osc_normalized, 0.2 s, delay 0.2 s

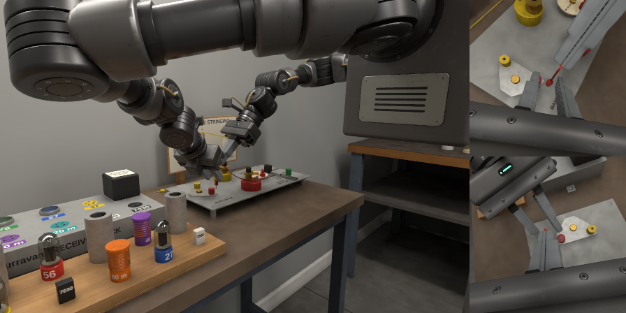R 483 154 136, 7 70 -71, 100 -10 0, 0. L 485 182 94, 26 -66 -71, -93 -36 0, 25. Base. Camera -110 659 309, 71 -67 -21, -68 -73 0

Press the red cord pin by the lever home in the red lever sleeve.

[0.000, 0.000, 0.000, 0.000, 0.000, 0.000, 1.00, 0.000, 0.000, 0.000, 0.000, 0.000, 0.000, 0.55, 0.000, 0.000, 0.000]
